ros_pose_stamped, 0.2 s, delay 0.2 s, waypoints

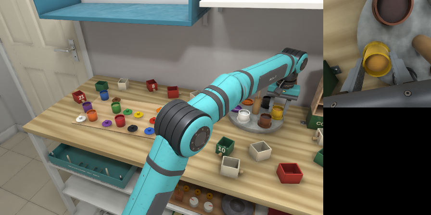R 664 -643 60, 0 0 -100, 39 92 0, 44. Camera -154 -244 641, 82 10 -57, 8 -100 -6
pose: {position: {x: 0.6645, y: -0.6431, z: 0.0597}, orientation: {x: 0.200, y: 0.980, z: 0.002, w: 0.001}}
gripper: {position: 0.0435}

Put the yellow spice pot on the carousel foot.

pose: {position: {x: 0.6644, y: -0.6432, z: 0.0606}, orientation: {x: 0.204, y: 0.979, z: 0.000, w: 0.003}}
gripper: {position: 0.0545}
